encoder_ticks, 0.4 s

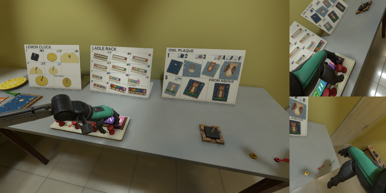R joints 115 90 -85 126 -114 101 -106, 421 -411 270, -1 0 -100, 69 -72 -1, 96, tips 15 -12 123, 21 106 124, 4 106 125, -13 107 122, -28 104 102. L joints 74 86 -84 129 65 -41 16, 431 244 59, 3 2 -100, -83 55 -2, 41, tips 14 -19 125, 24 -74 125, 6 -74 125, -10 -40 65, -22 -39 59. Torso joints 231. Base. Head 11 32. Camera 149 18 493, 75 17 -63, 20 -98 -3
3360,3076,1079,3480,753,3194,843,96,15,-12,123,21,106,124,4,106,125,-13,107,122,-28,104,102,2893,3027,1091,3511,2792,1586,2235,41,14,-19,125,24,-74,125,6,-74,125,-10,-40,65,-22,-39,59,231,0,0,2048,2178,2407

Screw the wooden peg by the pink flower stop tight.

3358,3076,1076,3479,751,3191,844,96,15,-12,123,21,106,124,4,106,125,-13,107,122,-28,104,102,2888,2935,1070,3596,2424,1255,2957,29,16,-30,123,23,-70,124,6,-69,124,-10,-40,65,-21,-40,58,233,0,0,2048,2179,2406
